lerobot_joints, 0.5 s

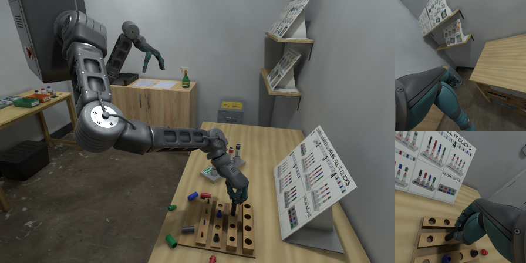R joints -31 50 14 94 13 -67 89, 316 -661 113, 0 0 -100, 16 -99 0, 9, tips 15 34 124, 23 58 126, 6 58 126, -10 40 62. L joints 20 -7 -27 128 -15 -115 18, 454 70 421, 0 0 -100, -100 0 0, 96, tips 15 12 123, 21 -106 124, 4 -106 125, -13 -107 122. Torso joints 568. Camera -189 -1026 669, 59 67 -44, 76 -65 2
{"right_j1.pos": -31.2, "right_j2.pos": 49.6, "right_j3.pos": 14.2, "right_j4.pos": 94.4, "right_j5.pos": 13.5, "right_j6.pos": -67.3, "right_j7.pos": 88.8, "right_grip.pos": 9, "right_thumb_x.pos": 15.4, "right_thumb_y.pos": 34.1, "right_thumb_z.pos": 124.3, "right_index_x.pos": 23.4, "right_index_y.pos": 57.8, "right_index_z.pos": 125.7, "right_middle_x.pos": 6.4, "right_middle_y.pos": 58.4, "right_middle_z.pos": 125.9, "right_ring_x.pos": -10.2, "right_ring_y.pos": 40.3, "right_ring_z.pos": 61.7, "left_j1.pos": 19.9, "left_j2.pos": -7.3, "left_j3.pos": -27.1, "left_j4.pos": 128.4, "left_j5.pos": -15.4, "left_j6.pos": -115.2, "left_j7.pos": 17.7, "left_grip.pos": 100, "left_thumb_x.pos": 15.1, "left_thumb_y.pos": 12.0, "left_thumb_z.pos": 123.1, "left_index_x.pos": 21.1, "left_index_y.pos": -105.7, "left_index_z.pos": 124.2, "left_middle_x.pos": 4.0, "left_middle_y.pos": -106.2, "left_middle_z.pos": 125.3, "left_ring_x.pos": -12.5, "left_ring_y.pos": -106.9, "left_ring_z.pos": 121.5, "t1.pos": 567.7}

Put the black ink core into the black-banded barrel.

{"right_j1.pos": -31.2, "right_j2.pos": 55.2, "right_j3.pos": 16.9, "right_j4.pos": 104.4, "right_j5.pos": 19.1, "right_j6.pos": -75.1, "right_j7.pos": 85.0, "right_grip.pos": 0, "right_thumb_x.pos": 15.4, "right_thumb_y.pos": 44.1, "right_thumb_z.pos": 121.3, "right_index_x.pos": 23.4, "right_index_y.pos": 53.8, "right_index_z.pos": 123.7, "right_middle_x.pos": 6.5, "right_middle_y.pos": 52.4, "right_middle_z.pos": 122.9, "right_ring_x.pos": -10.2, "right_ring_y.pos": 41.6, "right_ring_z.pos": 56.6, "left_j1.pos": 19.7, "left_j2.pos": -7.2, "left_j3.pos": -27.1, "left_j4.pos": 128.4, "left_j5.pos": -15.4, "left_j6.pos": -115.0, "left_j7.pos": 17.8, "left_grip.pos": 100, "left_thumb_x.pos": 15.1, "left_thumb_y.pos": 12.0, "left_thumb_z.pos": 123.1, "left_index_x.pos": 21.1, "left_index_y.pos": -105.7, "left_index_z.pos": 124.2, "left_middle_x.pos": 4.0, "left_middle_y.pos": -106.2, "left_middle_z.pos": 125.3, "left_ring_x.pos": -12.5, "left_ring_y.pos": -106.9, "left_ring_z.pos": 121.5, "t1.pos": 569.1}
